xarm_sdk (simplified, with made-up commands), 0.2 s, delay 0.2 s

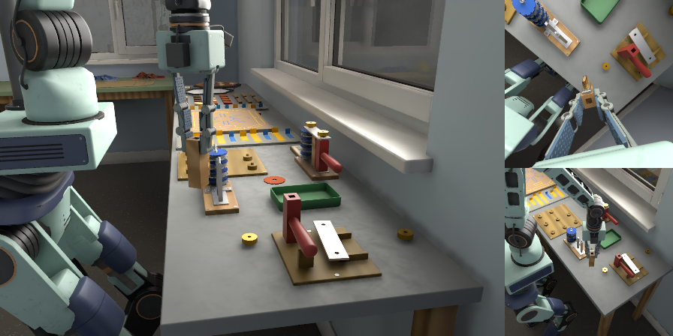R 283 -149 195, 0 -2 -100, 85 -53 1, 24. Base. Camera 268 -857 384, 15 93 -33, 99 -16 -1
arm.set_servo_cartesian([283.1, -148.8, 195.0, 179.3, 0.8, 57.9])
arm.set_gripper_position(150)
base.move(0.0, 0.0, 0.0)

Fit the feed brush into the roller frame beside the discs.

arm.set_servo_cartesian([306.9, -57.6, 213.1, 179.9, 0.3, 72.8])
arm.set_gripper_position(107)
base.move(-0.1, 0.1, 0.0)
